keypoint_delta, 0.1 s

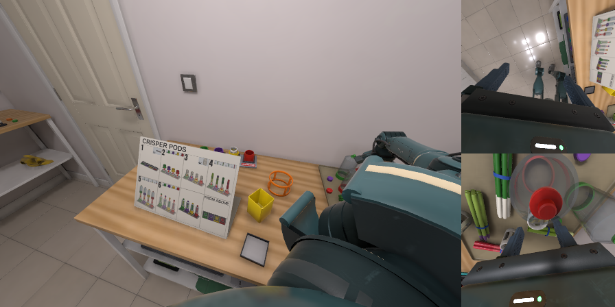R 611 484 480, 20 98 4, -23 0 97, 60. L -469 185 92, 0 100 0, 75 0 66, 110. Base. Head -41 36. Camera 570, 0 58 81, 100 0 0

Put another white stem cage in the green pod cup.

R500500501 E499500
